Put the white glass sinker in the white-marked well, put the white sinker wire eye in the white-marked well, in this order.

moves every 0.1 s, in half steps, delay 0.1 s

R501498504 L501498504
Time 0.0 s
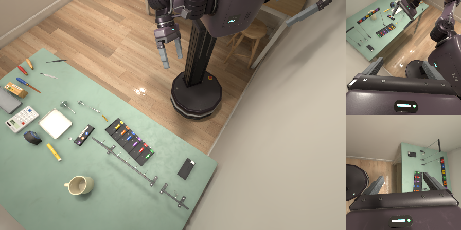C568 R504632363526579444455459421110e453615456 L587587380436577496494500600110e669557459

hold
hold
L503500504
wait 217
B500499500
B501494500
B503486500
B506477500
B507469500
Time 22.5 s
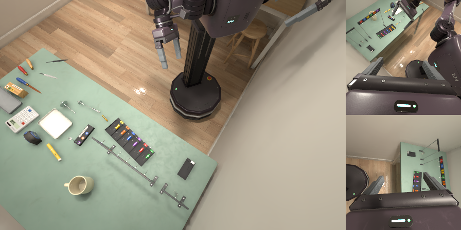C568 R501632361526579444455458421110e451615455 L585587378436576496494500600110e666557457

B509462499
B510456499
B511451500
B512447500
B513444500
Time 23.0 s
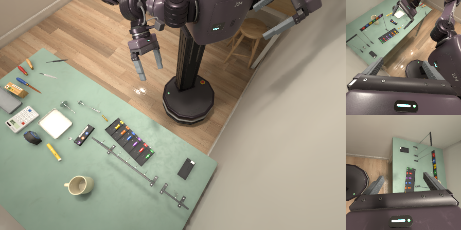C568 R481632346526579444455459421110e432615442 L564587364436577496494500600110e648557444

B513442499
B513442499
B513442500
R503498504 B513444500
B512447499
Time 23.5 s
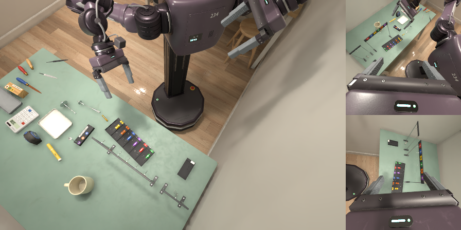C568 R453632327526579444454459421110e406615424 L536587345436577496494500600110e621557425

B511451499
B510456500
B509462500
B507469500
B505477500
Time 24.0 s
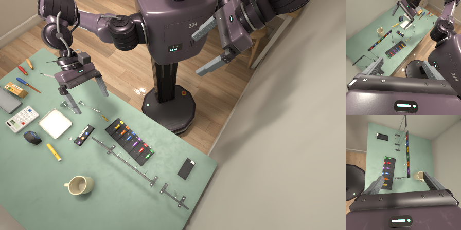C568 R432632313526579444454459421110e384615408 L515587330436577496494500600110e600557410

B504485500
hold
hold
hold
hold
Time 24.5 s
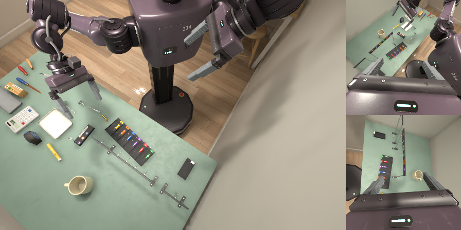C568 R429632310526579444454459421110e378615404 L512587327436577496494500600110e594557406

hold
hold
hold
hold
hold
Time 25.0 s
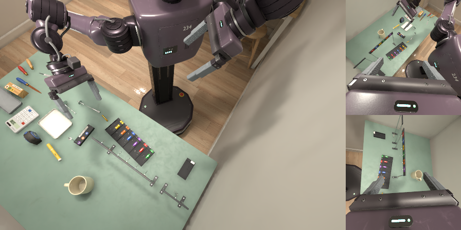C568 R428632310526579444454459421110e378615404 L511587327436577496494500600110e594557406

hold
hold
hold
hold
hold
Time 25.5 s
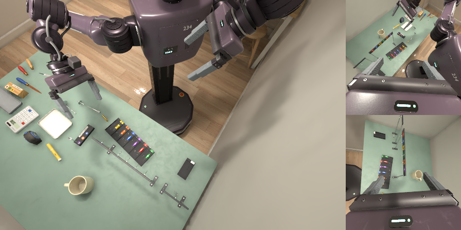C568 R428632310526579444454459421110e378615404 L511587327436577496494500600110e594557406

hold
hold
hold
hold
L501510492500496500460
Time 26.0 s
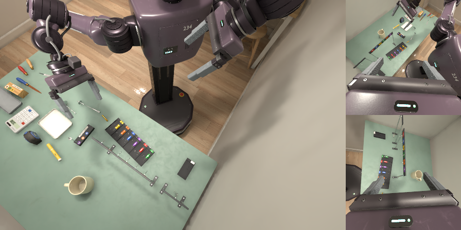C568 R429632310526579444454459421110e378615404 L511587327436577496494500600110e594557406

L503524479500492500460
L508548458500486500460
L512568438498480500500
L513576430498476502460
L511576430498474502460
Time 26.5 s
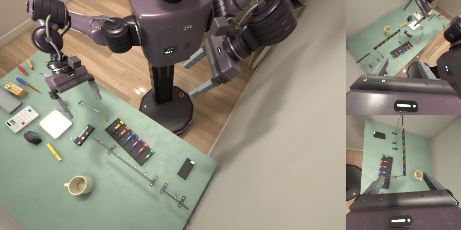C568 R428632310526579444454459421110e378615404 L513599316437577488482500598076e593557402

L511574432498474500460
L511574432498476500470
L511574430498476500500
L511576430498476500500
L509576430498476502500
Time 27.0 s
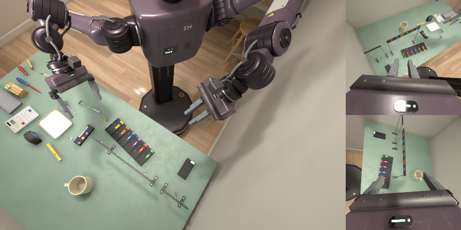C568 R428632310526579444454459421110e378615404 L515620296441576474460500591024e590561390

L511576430498474502500e481526446
L509574432498474500500
L507574432498474500500e484542442
L505574431498476502500e488554439
L505576431498476502500e480554440
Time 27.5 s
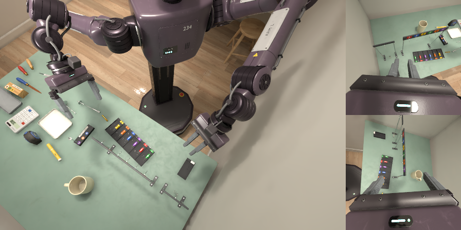C568 R428632310526579444454459421110e378615404 L517642276448576460440500580024e586569375

L503576431498474500500e472552443
L499576432498474500500e468558444
L495576432498476500500e468572444
L493574436498476500500
L491562447498478500500
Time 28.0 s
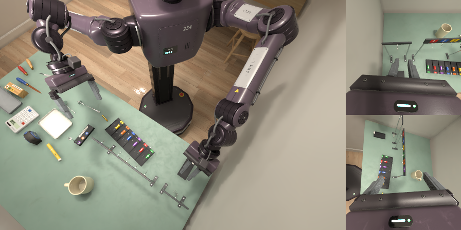C568 R428632310526579444454459421110e378615404 L516664256458575450423500564024e578585360

L488546459498484500500
R501498504 L491530475498488500500
L494516487498492500500
L499506496e495520493
hold
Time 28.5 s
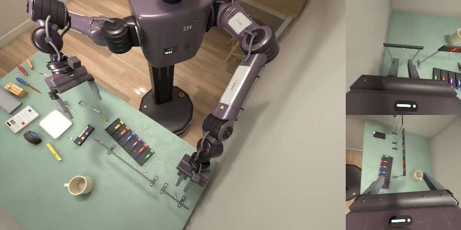C568 R428632310526579444454459421110e378615404 L514674247464575444416500555024e570596353

L502498502
hold
hold
hold
hold
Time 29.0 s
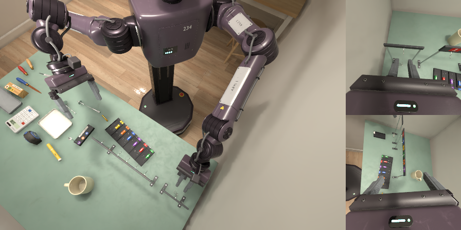C568 R428632310526579444454459421110e378615404 L514674247464575444416500554024e570598352

hold
hold
hold
hold
hold
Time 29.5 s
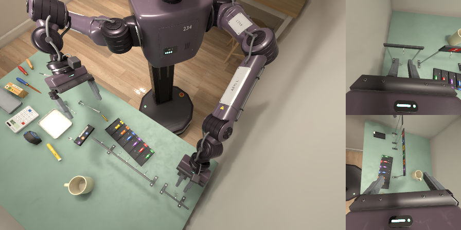C568 R428632310526579444454459421110e378615404 L514674247464575444416500554024e570598352

hold
hold
hold
hold
hold
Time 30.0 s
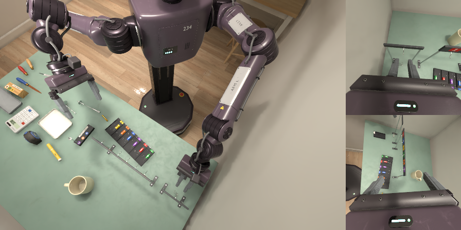C568 R428632310526579444454459421110e378615404 L514674247464575444416500554024e570598352

hold
hold
hold
hold
hold
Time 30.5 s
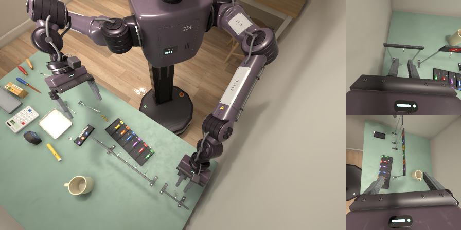C568 R428632310526579444454459421110e378615404 L514674247464575444416500554024e570598352

hold
hold
hold
hold
hold
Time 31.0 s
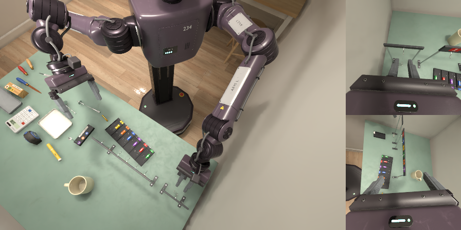C568 R428632310526579444454459421110e378615404 L514674247464575444416500554024e570598352

hold
hold
hold
hold
hold
